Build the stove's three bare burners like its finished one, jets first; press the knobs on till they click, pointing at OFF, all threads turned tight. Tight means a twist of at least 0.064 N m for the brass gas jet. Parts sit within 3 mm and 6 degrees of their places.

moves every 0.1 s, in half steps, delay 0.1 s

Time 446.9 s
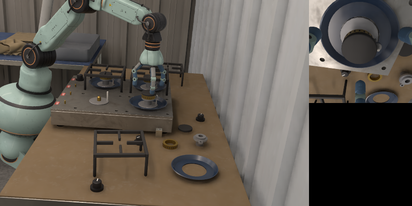C522 R504623603500600499594500466116t500433647i557533647m443533647e430552648

R512472596500494500500
R517488617500494500500t500499500
R517496624502492501500
R518500632502492501500
R518500632502492501500
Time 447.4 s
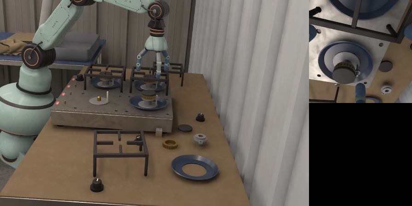C522 R508617632500600498596500472124t500429647i561535647m439535647e427546660

R519500630503492499500
R519500630503492499500
R519500630502492501500
R521500631502492501500
R519500630503492499500
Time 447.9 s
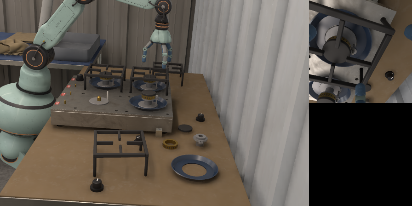C522 R514617668499600498598500479125t500429647i561535646m439535647e427546672

R517500629503492499500
R519500630503492499500
R519502630503492499500
R521510631500492500500
R521522631500492500500
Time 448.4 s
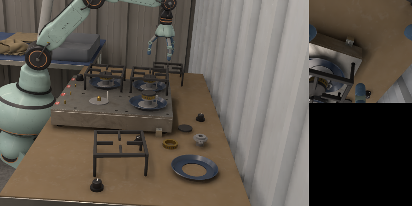C522 R519617705500600499599500486125t500429647i561535646m439535647e433551684

R519544630503492499500
R518564627503494499500
R517572613503494499500
R514570593503494499500
R510548560501496498500
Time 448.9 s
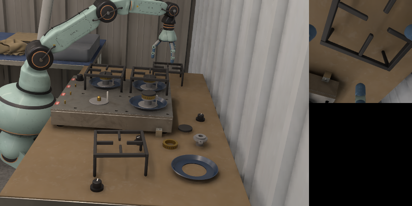C522 R524632738499600499600501493125t500429647i561535646m439535647e444568702

R506526531501498498500
hold
R502502501
hold
hold
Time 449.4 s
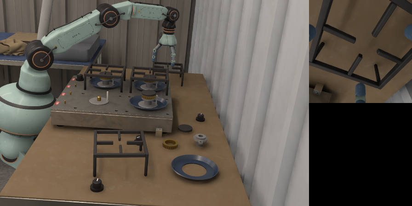C522 R525637744500600500600500494125t500429647i561535646m439535647e447575707

Rt500504502i494497501m505497501
Rt500497500i492495501m508496501
Ri492496501m507496501
Rt500494499i494497501m506497501
Rt500496499i495497500m504498500
Rt500497500m503498500
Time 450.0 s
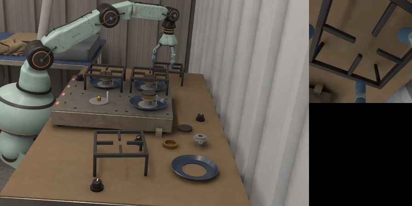C522 R525637744500600500600500494114t500426647i553531648m447531648e447575707

Rt500497499i497498499m502498499
Rt500497499i497498499m502499499
Rt500497499m503499499
Rt500498500m502499499
hold
Rt500498500
R500502500t500493498
R501516503500494500500t500493498
R501532503500490500500t500493498
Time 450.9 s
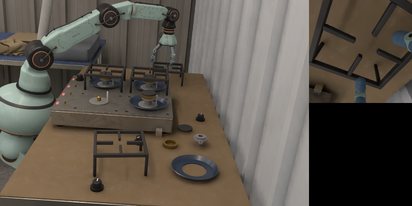C522 R525637744500600500600500494111t500417645i547527647m453527646e447575707

R501542503t500493497
R500544500t500494497
R500542500t500496498
R500536500t500499500
R497528501
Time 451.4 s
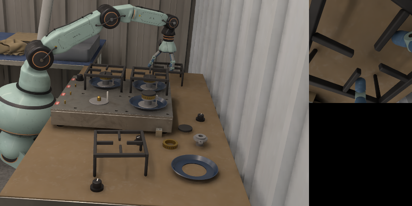C522 R526648745500600500600500498118t500407641i547527647m453527646e448577707

R495518502
R496506500t500501500
hold
hold
hold
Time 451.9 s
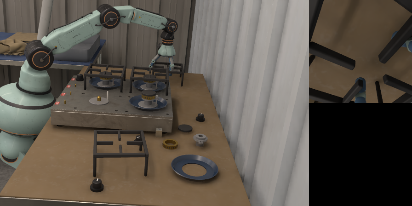C522 R525652745500600500600500498118t500408642i547527647m453527646e447576707

Rt500511504
Rt500522508
Rt500528509
Rt500531507
Rt500532504
Rt500532503m500497501
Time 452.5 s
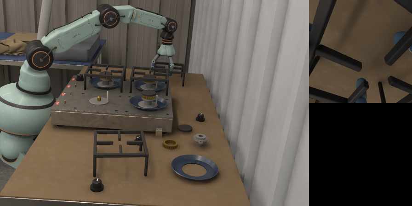C522 R524652745500600500600500498105t500432650i547531646m453531646e447576707

Rt500533501i500491501m501490502
Rt500533500i500484501m501483502
Rt500534499i498480500m505479500
Ri494478500m509477499
Ri492477500m510476499
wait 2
R502496501
R501484498
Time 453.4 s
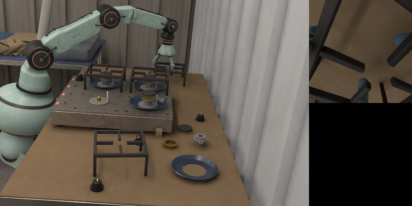C522 R525652745500600500600500498102t500436650i546532646m454533646e448576707

R499458493
R498430483
R492408461
R489404439
R484406418
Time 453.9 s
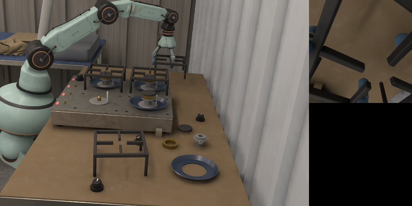C522 R524637739500600500600500498102t500436650i546532646m454533646e445571704

R481408402
R478408396
R479410394
R479414394
R481426395
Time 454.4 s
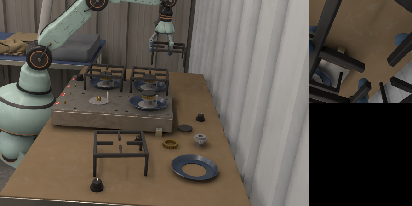C522 R518613712500600500600500498102t500436650i546532646m454533646e435554689

R481448395
R479468394
R478484396
R479492394
R481496395498500499500
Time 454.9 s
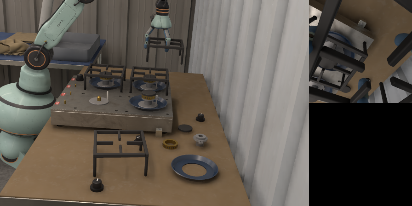C522 R513604686500600500600500498102t500436650i546532646m454533646e426545678

R481496395
R481494395
R481494395
R479494394498500499500
R480494397
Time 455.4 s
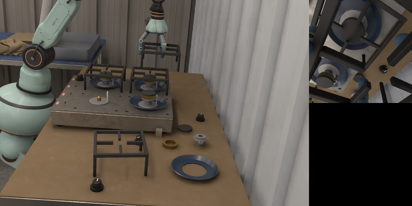C522 R507604653499600500600501499102t500436650i546532646m454533646e421542669

R480494397
R480496397
R481496395
R481498395
R482508398
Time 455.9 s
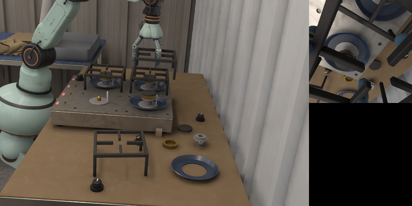C522 R501604624499600500600501499102t500436650i546532646m454533646e421543660

R480522404
R484540418
R489552434
R492560461
R496562482
